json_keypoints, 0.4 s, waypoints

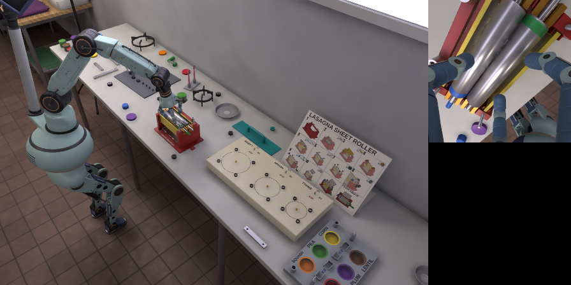R 361 -433 150, 16 -5 -99, -99 0 -16, 68, tips 0 -42 146, 36 21 147, -36 21 147. Base. Camera -454 -1532 1250, 52 51 -69, 70 -71 0
{"arm": {"points": [341.4, -426.8, 268.2, 404.2, -432.8, 157.0, 317.2, -432.3, 142.8], "thumb": [0.0, -42.2, 146.3], "index": [36.4, 21.0, 146.8], "middle": [-36.3, 21.2, 146.6]}, "base": [0.0, 0.0, 0.000]}

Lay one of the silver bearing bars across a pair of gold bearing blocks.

{"arm": {"points": [341.7, -426.8, 290.2, 404.6, -432.8, 179.0, 317.2, -432.3, 164.8], "thumb": [0.0, -42.4, 147.1], "index": [36.9, 21.5, 146.8], "middle": [-36.4, 21.4, 146.4]}, "base": [-0.1, 0.2, 0.000]}
